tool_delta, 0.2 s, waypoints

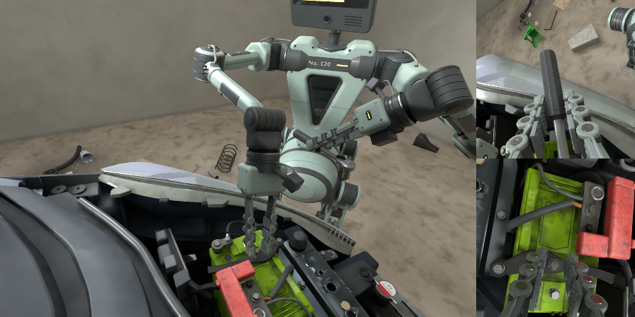R 46 427 321, -2 90 -44, -92 -19 -35, 22. L 188 302 499, -61 67 42, 78 42 46, 19. Camera 1265, 1 57 82, 100 -1 0

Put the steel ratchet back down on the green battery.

R504501492 L500500500500500500481
